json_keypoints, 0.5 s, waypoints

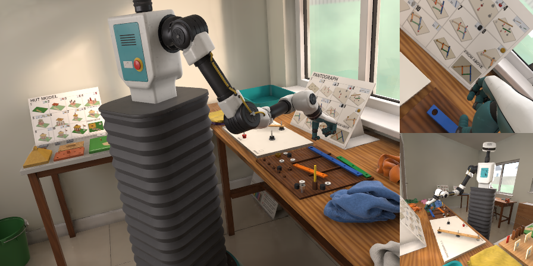R 473 -435 69, 0 0 -100, 92 -39 0, 17, tips 17 24 106, 17 70 107, 6 43 74, -10 40 66, -22 39 59. Base. Camera -823 -971 634, 68 65 -34, 65 -75 -12
{"arm": {"points": [473.0, -434.3, 189.1, 456.1, -427.3, 69.0, 490.3, -441.7, 69.1], "thumb": [17.0, 24.3, 106.3], "index": [17.4, 69.6, 107.5], "middle": [6.3, 43.4, 74.2], "ring": [-10.2, 40.1, 66.3], "little": [-21.7, 38.8, 59.5]}, "base": [0.0, 0.0, 0.000]}

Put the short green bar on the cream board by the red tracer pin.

{"arm": {"points": [473.0, -434.1, 189.1, 455.8, -427.2, 69.1, 490.4, -441.7, 69.2], "thumb": [17.1, 23.8, 106.2], "middle": [6.3, 43.2, 74.6], "ring": [-10.3, 40.2, 65.5], "little": [-21.5, 38.8, 59.5]}, "base": [0.0, 0.0, -0.156]}
